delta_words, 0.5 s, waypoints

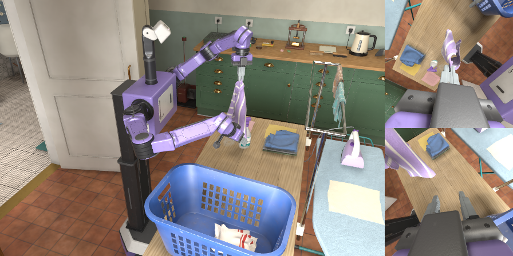R 219 853 1260, 47 74 48, 71 0 -70, 49. L 238 640 1499, 1 100 -7, -99 0 -11, 2. Base. Camera 2032, 0 53 85, 100 1 0

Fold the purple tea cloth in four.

L right 0 close 2 B500500500
